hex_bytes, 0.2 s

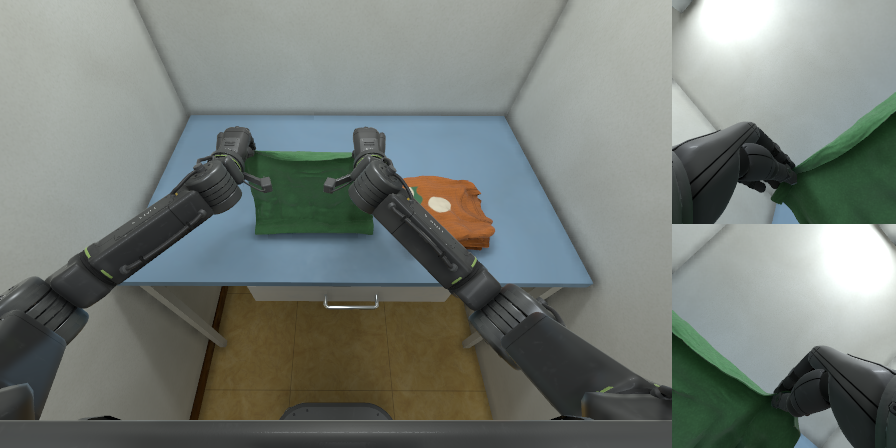R 52 448 520, 0 79 62, 0 -62 79, 0, tips 12 33 105, 14 43 105, 4 40 106, -10 38 102, -23 40 92. L -190 447 521, 0 79 62, 1 62 -79, 0, tips 12 -33 106, 17 -45 106, 4 -44 108, -10 -38 102, -24 -40 92. Base. Head 0 54. Camera 1499, 0 82 58, 100 0 0

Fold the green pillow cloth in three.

8098267EA803804824FFF8008008008008008008008008008008008008008008007F97DD7E7800800800FF5800800800800800800800800800800800800800800800800800800800800
